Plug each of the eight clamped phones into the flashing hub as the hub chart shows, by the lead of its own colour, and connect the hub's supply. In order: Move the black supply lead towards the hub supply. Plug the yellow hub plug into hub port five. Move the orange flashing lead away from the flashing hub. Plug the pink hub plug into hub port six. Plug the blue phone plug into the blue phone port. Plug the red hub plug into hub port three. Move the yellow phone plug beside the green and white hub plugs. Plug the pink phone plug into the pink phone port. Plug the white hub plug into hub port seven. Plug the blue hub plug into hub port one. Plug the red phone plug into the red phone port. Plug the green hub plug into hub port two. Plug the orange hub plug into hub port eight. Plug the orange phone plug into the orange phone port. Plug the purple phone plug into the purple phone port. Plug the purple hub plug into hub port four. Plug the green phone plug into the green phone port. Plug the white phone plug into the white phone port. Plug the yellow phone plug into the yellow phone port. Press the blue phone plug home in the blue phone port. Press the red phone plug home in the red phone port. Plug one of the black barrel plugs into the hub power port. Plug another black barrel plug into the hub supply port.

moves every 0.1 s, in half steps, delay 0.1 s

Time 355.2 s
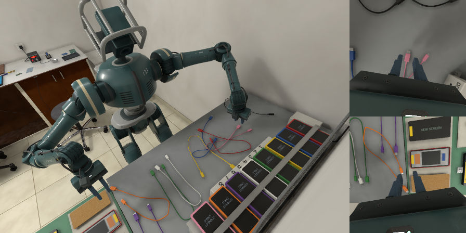C541 R411663327525594476430500428028e333642364 L569680432523594525574500432028e552601488

L502550497498502499500
L502540497498502499500e502524491
L500524500
hold
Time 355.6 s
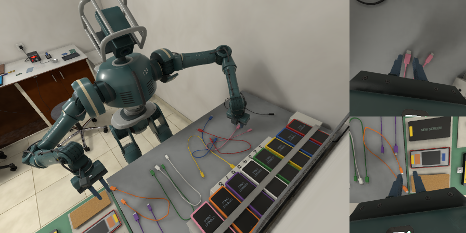C541 R411663327525594476430500428028e333642364 L569689432524594525573500432028e552605485

hold
hold
L501506498
L501512498502500501472
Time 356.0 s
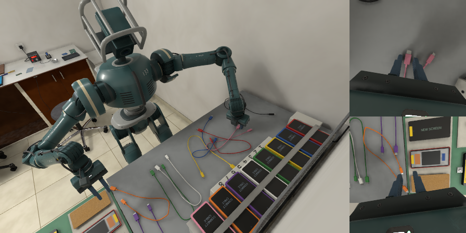C541 R411663327525594476430500428028e333642364 L570691431524594525573499431028e552606485

hold
hold
hold
hold
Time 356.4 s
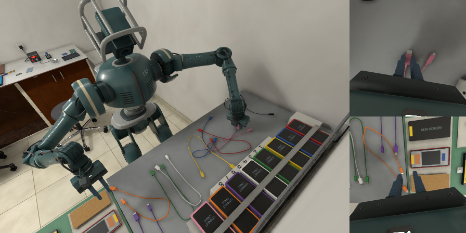C541 R411663327525594476430500428028e333642364 L570691431524594525573500431015e552606484

hold
L500482500500502500500
L496460495500506500500
L485442474500518500500
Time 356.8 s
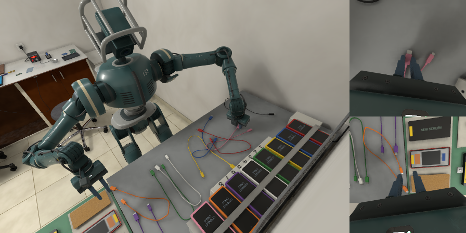C541 R411663327525594476430500428028e333643364 L570689431524594525572500431015e552606485

L469444452500534500500
L456462435500546500500
L451484429500552500500e499488454
L452494427500556500500e497486450
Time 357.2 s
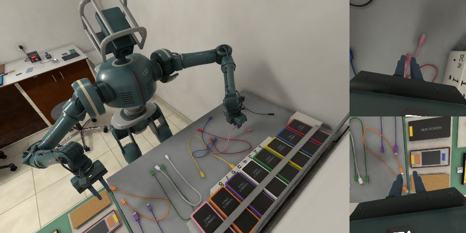C541 R411663327525594476430500428028e333643364 L562679420530594518551500414015e552602483

L454498428500560500500
L454500431500560500500
L456502432500560500500
L456502432499560502500
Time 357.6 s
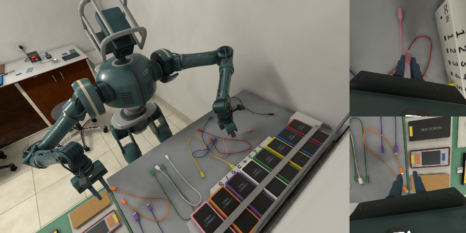C541 R411663327525594476430500428028e333643364 L552679405535594503509500400015e551600473

L456500432499560502500e493494465
L456498432500560500500e491492461
L454500431500560500500e490494460
L451502429500560500500
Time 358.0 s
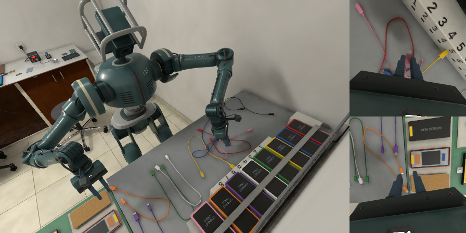C541 R411663327525594476430500428028e333642364 L543679391532594488464500407015e550600464

L452500427500558500500
L451502421500554500500
L455510419500548500500
L478524426500534500500
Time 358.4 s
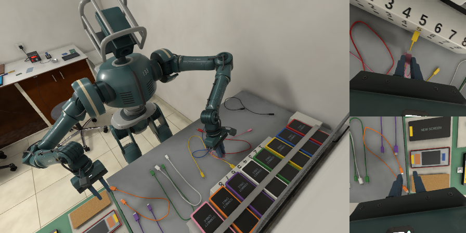C541 R411663327525594476430500428028e333642364 L532679374525594476429501429015e546600454

L501534438499520502500e481524456
L513526455499510502500e486516472
L515512474
L511502488
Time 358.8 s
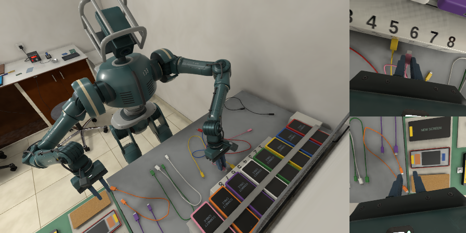C541 R411663327525594476430500428028e333642364 L532685362520594473420500440015e542605444

L506498495
L504500498
hold
hold
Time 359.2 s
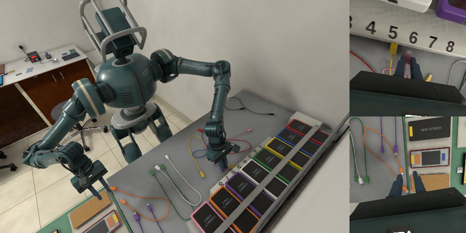C541 R411663327525594476430500428028e333643364 L533685361521594473420500440015e542605443

hold
L501502498
L505504496
L508504493500498500500
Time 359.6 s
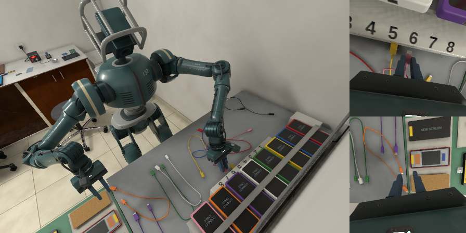C541 R411663327525594476430500428028e333643364 L533685361521594473420500440015e542606443

L509500492
L507500490
L506500492
L507500490
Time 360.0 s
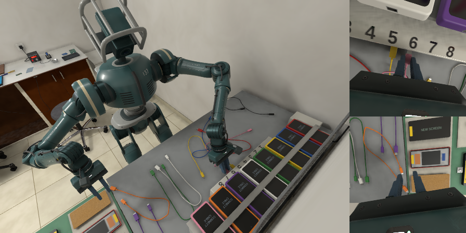C541 R411663327525594476430500428028e333643364 L535685359521594473421500439015e541606442

L508500489
L511500488
L514500485
L514500485
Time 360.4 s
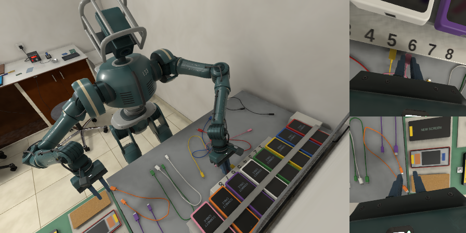C541 R411663328525594476430500428028e333643364 L535685358520595474421500439015e540607441

L516500482
hold
L509500492
L505500496
